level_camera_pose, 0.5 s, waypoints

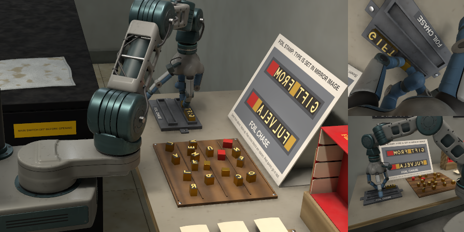R 66 719 1670, 1 100 0, -24 0 97, 11, tips 0 -16 157, 125 0 137, 0 14 157, 24 0 98. Base. Camera 758, 2 42 91, 100 -5 0
R516680667501600500476500597011t500500500i500500500m500500500r500500500 B500500500

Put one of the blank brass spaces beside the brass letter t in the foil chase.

R516682668501600500476500597000t500505497i502500498m500491495
